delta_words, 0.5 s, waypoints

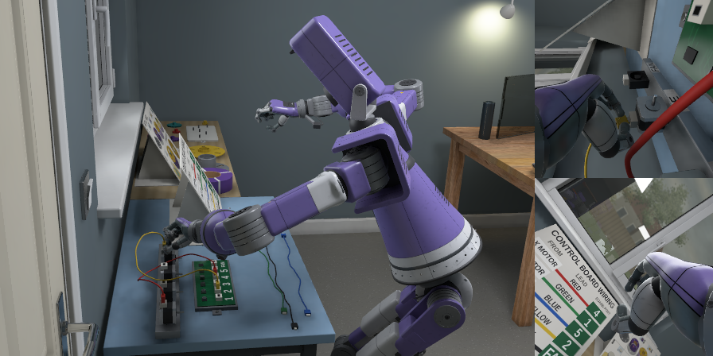R -5 508 2053, -68 70 23, -73 -62 -28, 14, tips 17 27 106, 17 67 108, 7 43 74, -10 40 66. L -282 762 1598, -83 55 0, 11 17 -98, 4, tips 18 -33 107, 18 -60 108, 6 -45 63, -11 -43 56. Base. Camera 843, 1 32 95, 100 -3 0

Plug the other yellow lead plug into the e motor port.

R left 1 down 1 away 1 tipaway 0 open 1t499500500i500501500m500500500r500500500 L down 5 away 1 tipnear 1 close 4t503480488i504519487m500500500r500500500 B500500500
